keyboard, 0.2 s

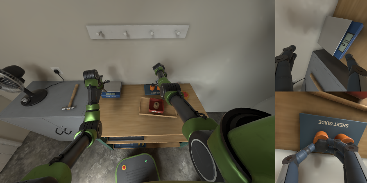R 250 720 712, 0 100 0, -97 0 -25, 28, tips 0 -24 145, 12 22 147, -12 22 147. L -315 601 596, -11 67 74, 25 74 -63, 126, tips 0 75 145, 12 -74 147, -12 -74 147. Base. Camera 818, 0 77 64, 100 0 0

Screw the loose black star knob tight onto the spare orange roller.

R> w1 q4 z4 thumb 0 -4 1 index 0 4 0 middle 0 4 0
